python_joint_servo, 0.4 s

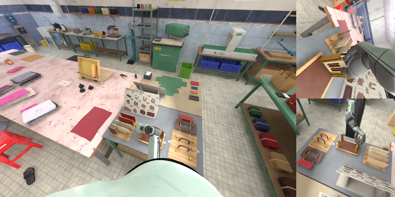R joints -18 -3 99 39 -65 -98, 494 262 127, 48 13 -87, -17 98 5, 14, tips 19 40 148, 31 73 149, 9 73 150, -13 51 73. Torso joints 835. Base. Head 23 46. Camera 104 32 1009, 64 27 -72, 39 -92 0
arm.servo_j([-0.322, -0.053, 1.724, 0.677, -1.140, -1.709])
arm.gripper.move(0.014)
arm.move_thumb(0.019, 0.040, 0.148)
arm.move_index(0.031, 0.073, 0.149)
arm.move_middle(0.009, 0.073, 0.150)
arm.move_ring(-0.013, 0.051, 0.073)
torso.move(0.835)
base.move(0.000, 0.000, 0.000)
head.move(0.401, 0.798)

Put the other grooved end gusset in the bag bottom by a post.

arm.servo_j([-0.359, -0.058, 1.860, 0.603, -1.198, -1.555])
arm.gripper.move(0.024)
arm.move_thumb(0.019, 0.035, 0.149)
arm.move_index(0.031, 0.077, 0.150)
arm.move_middle(0.009, 0.078, 0.150)
arm.move_ring(-0.013, 0.048, 0.079)
